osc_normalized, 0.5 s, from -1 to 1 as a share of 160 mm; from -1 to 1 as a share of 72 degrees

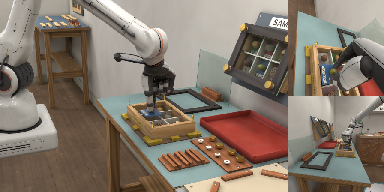R 522 -154 87, 1 0 -100, 57 82 0, 6, tips 22 47 176, 22 85 177, 10 64 89, -15 60 80, -31 59 72. Base. Camera 19 -1267 555, 37 87 -33, 92 -39 1

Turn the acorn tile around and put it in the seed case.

[0.007, 0.000, -0.075, 0.016, 0.001, 0.028, 1.00, 0.000, 0.000, 0.000, 0.000, 0.000, 0.000, 0.000, 0.000, 0.000, 0.000, 0.000, 0.000, 0.000, 0.000, 0.000, 0.000, 0.000, 0.000]
